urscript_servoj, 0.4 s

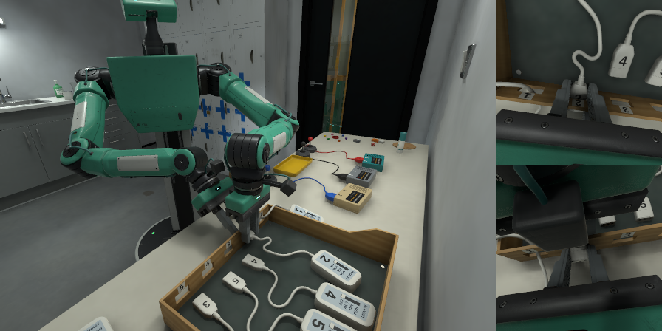R joints 61 -5 -70 66 -143 54 24, 703 237 33, 50 50 -71, 71 -71 0, 25. L joints 64 30 -57 69 -118 98 76, 726 261 31, 0 0 -100, 71 -71 0, 25. Torso joints 585. Camera 1184 189 407, -91 14 -40, 17 98 -3
servoj([1.0614, -0.0952, -1.2246, 1.1542, -2.4881, 0.9469, 0.4152]) # right
rq_move(198) # right
servoj([1.1235, 0.5163, -0.9999, 1.2039, -2.0605, 1.7157, 1.3193]) # left
rq_move(198) # left
set_torso([0.585])

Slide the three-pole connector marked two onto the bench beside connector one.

servoj([1.0619, -0.0961, -1.2248, 1.1521, -2.4880, 0.9466, 0.4145]) # right
rq_move(253) # right
servoj([1.1263, 0.5160, -0.9991, 1.2030, -2.0583, 1.7188, 1.3188]) # left
rq_move(172) # left
